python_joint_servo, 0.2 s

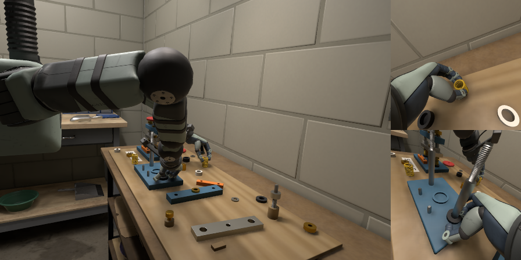R joints 110 45 40 120 5 5 -46, 426 -64 33, -27 46 -85, 87 50 0, 30, tips 13 10 91, 13 69 91, 5 36 62, -9 34 55. L joints 101 16 56 79 31 17 -2, 648 30 47, 11 -45 -88, -97 -26 1, 20, tips 13 -22 104, 20 -55 105, 6 -55 105, -9 -34 54. Torso joints 737. Base. Camera 146 -787 353, 47 86 -19, 88 -47 6
right.servo_j([1.912, 0.779, 0.705, 2.089, 0.086, 0.083, -0.795])
right.gripper.move(0.030)
right.move_thumb(0.013, 0.010, 0.091)
right.move_index(0.013, 0.069, 0.091)
right.move_middle(0.005, 0.036, 0.062)
right.move_ring(-0.009, 0.034, 0.055)
left.servo_j([1.769, 0.280, 0.985, 1.375, 0.547, 0.295, -0.038])
left.gripper.move(0.020)
left.move_thumb(0.013, -0.022, 0.104)
left.move_index(0.020, -0.055, 0.105)
left.move_middle(0.006, -0.055, 0.105)
left.move_ring(-0.009, -0.034, 0.054)
torso.move(0.737)
base.move(0.000, 0.000, 0.000)

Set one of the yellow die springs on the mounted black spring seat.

right.move_thumb(0.013, 0.010, 0.090)
left.servo_j([1.798, 0.285, 0.994, 1.388, 0.570, 0.281, -0.027])
left.gripper.move(0.005)
left.move_thumb(0.014, -0.030, 0.103)
left.move_index(0.019, -0.050, 0.104)
left.move_middle(0.005, -0.050, 0.103)
left.move_ring(-0.009, -0.034, 0.052)
